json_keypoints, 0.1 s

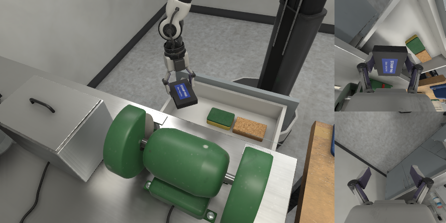R 564 -248 1178, 0 0 -100, 0 100 0, 96. L 601 294 943, 1 21 -98, -100 3 -1, 73. Camera 755 841 1521, -11 -62 -78, -95 30 -11
{"right": {"points": [563.7, -248.2, 1298.2, 563.6, -306.4, 1178.3, 563.6, -190.4, 1178.1]}, "left": {"points": [599.7, 268.3, 1060.7, 554.5, 295.3, 943.1, 647.9, 292.3, 943.7]}}

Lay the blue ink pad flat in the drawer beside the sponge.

{"right": {"points": [563.7, -248.2, 1298.2, 563.7, -306.3, 1178.2, 563.7, -190.3, 1178.1]}, "left": {"points": [588.8, 255.0, 1041.5, 544.1, 273.0, 923.8, 626.9, 285.6, 924.2]}}
